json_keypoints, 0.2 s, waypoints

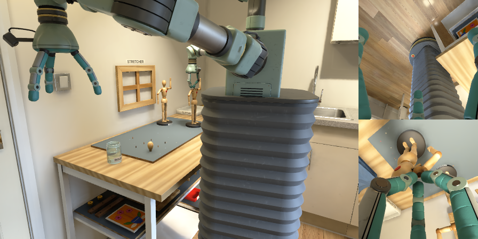R 427 -669 311, -1 0 -100, 96 27 0, 6, tips 0 -10 147, 12 7 147, -8 5 147. L 455 472 406, 0 1 -100, 91 -42 -1, 142, tips 0 82 147, 71 -41 147, -71 -41 147. Base. Camera 15 916 475, 30 -92 -24, -95 -31 0
{"right": {"points": [427.3, -668.6, 430.7, 414.1, -672.2, 310.7, 439.2, -665.0, 310.6], "thumb": [0.0, -10.2, 146.6], "index": [11.7, 6.7, 146.6], "middle": [-8.4, 4.7, 146.7]}, "left": {"points": [455.5, 471.5, 526.2, 528.5, 438.0, 405.7, 381.5, 506.4, 406.8], "thumb": [0.0, 82.0, 146.6], "index": [71.1, -41.0, 146.5], "middle": [-71.1, -41.0, 146.5]}, "base": [0.0, 0.0, 0.000]}

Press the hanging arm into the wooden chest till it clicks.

{"right": {"points": [427.9, -668.3, 427.6, 417.5, -671.0, 307.6, 437.1, -665.4, 307.5], "thumb": [0.0, -5.2, 146.6], "index": [7.7, 4.7, 146.6], "middle": [-3.9, 2.0, 146.7]}, "left": {"points": [455.5, 471.5, 526.2, 528.5, 438.0, 405.7, 381.5, 506.3, 406.8]}}
